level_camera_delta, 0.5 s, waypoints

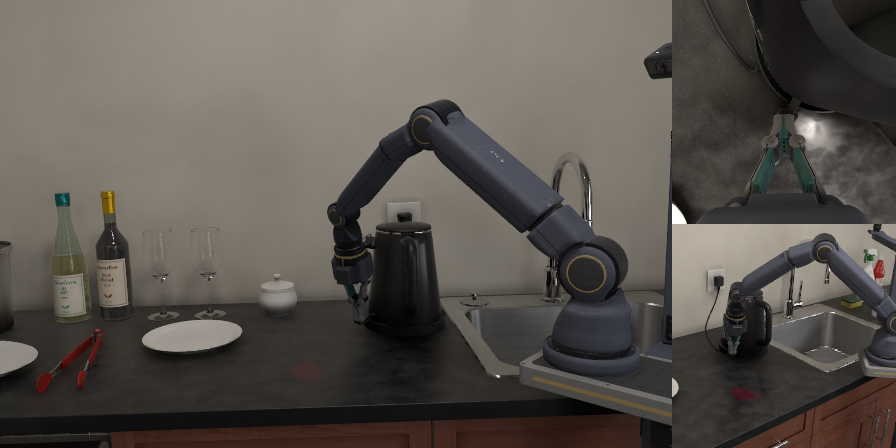R 39 388 1301, 13 97 23, 88 0 -48, 0. Camera 434, 0 15 99, 100 3 0

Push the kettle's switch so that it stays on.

R481421476500500500540
